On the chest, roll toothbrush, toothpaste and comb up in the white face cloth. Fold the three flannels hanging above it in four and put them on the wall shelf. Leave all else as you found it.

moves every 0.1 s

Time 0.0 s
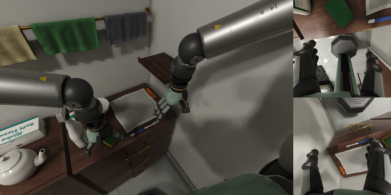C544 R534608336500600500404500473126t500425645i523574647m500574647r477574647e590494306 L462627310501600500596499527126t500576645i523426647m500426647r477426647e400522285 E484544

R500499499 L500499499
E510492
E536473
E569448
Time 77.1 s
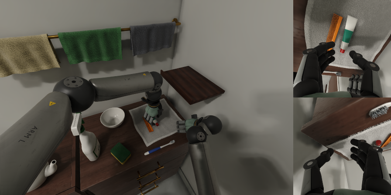C542 R559651353483584552401486490044t500468645i523530647m500530646r477530647e560641251 L517646364509599512575485565037t500529645i523473646m500474646r477473647e454553313 E492542

L501496479498483497500
L501497480498483497500
L502497480497483497500
L501498480497483497500
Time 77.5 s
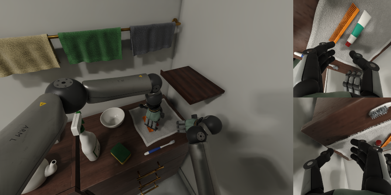C542 R559651353483584552401486490044t500468645i523530647m500530646r477530647e560641251 L518644356510599511554485583037t500529645i523473646m500474646r477473647e448555313 E492542

L501499480498483497500e492501501
L500499480497483498500e495495499
L500498481497483499500e499493501
L500500481497483499500e499494500
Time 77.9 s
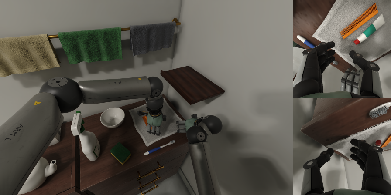C542 R559651353483584552401486490044t500468645i523530647m500530646r477530647e560641251 L518644347510599510531487594037t500529645i523473646m500474646r477473647e446554313 E492542

L500501481497483499500e499499500
L500501481497482499500e498497501
L499501481497483499500e499495500
L499501481497483499500e498500500
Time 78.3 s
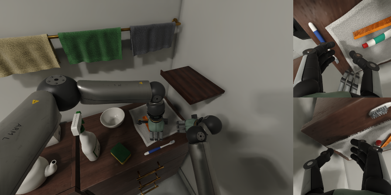C542 R559651353483584552401486490044t500468645i523530647m500530646r477530647e560641251 L518645340509599508507491599037t500529645i523473646m500474646r477473647e445552313 E492542

L499502482497483499500e499500500
Re500500502 L499504482497483500500e502496500
L498504482496483500500e505493499
Re501500502 L499504483496484500500e504494500
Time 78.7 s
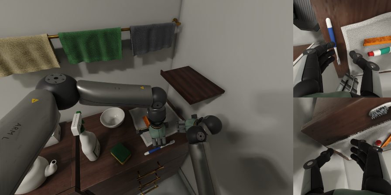C542 R559650353483584552401486490044t500468645i523530647m500530646r477530647e561641252 L518646332508600505478497598037t500529645i523473646m500474646r477473647e445550313 E492542

L499503487497487500500
L499502490498491500500
L498501494
L499500498500499500500
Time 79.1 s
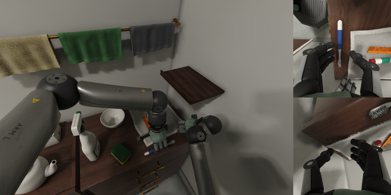C542 R559651353483584552401486490044t500468645i523530647m500530646r477530647e560641252 L518648327507600503465500594037t500529645i523473646m500474646r477473647e446551313 E492542

hold
hold
hold
hold
L500502497500499501500t500496500i500503501m500503501r500504500
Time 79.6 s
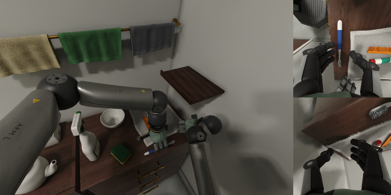C542 R559651353483584552401486490044t500468645i523530647m500530646r477530647e560641252 L518648328507600503464500593037t500529645i523473646m500474646r477473647e446551313 E492542

L500506495499498501500t500498499i500500501m500500501r500502499
L500511494499498501500t500495499i500502500m500502500r500503499
L500515495499498502500t500498500i500503500m500502500r500502500
L500515496i500502499m500502499r500501500
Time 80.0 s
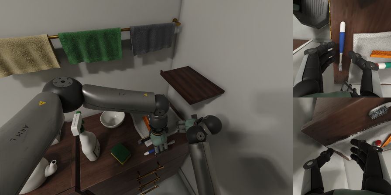C542 R559651353483584552401486490044t500468645i523530647m500530646r477530647e560641252 L518653326504600501462500592032t500525644i523475647m500475647r477476646e448554313 E492542

L500512497500499501500t500496499i500503499m500504499r500503500
L499510498500500501500t500500501i500501500m500501500r500501500
L498509499500500501500
L499507499r500499500
